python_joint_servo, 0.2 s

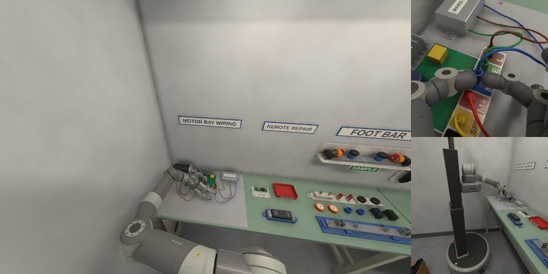R joints -71 96 -71 86 -125 -73 25, 604 58 901, 7 -82 -56, -100 -9 1, 5, tips 0 -16 158, 30 91 178, 0 12 159, -30 91 178. Torso joints 858. Base. Camera 27 146 1743, 80 -10 -60, -12 -99 0
arm.servo_j([-1.243, 1.678, -1.241, 1.493, -2.183, -1.281, 0.438])
arm.gripper.move(0.005)
arm.move_thumb(0.000, -0.016, 0.158)
arm.move_index(0.030, 0.091, 0.178)
arm.move_middle(0.000, 0.012, 0.159)
arm.move_ring(-0.030, 0.091, 0.178)
torso.move(0.858)
base.move(0.000, 0.000, 0.000)

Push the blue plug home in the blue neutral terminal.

arm.servo_j([-1.245, 1.676, -1.241, 1.497, -2.182, -1.276, 0.433])
arm.gripper.move(0.000)
arm.move_thumb(0.000, -0.005, 0.152)
arm.move_index(0.030, 0.091, 0.177)
arm.move_middle(0.000, -0.005, 0.149)
arm.move_ring(-0.030, 0.091, 0.177)
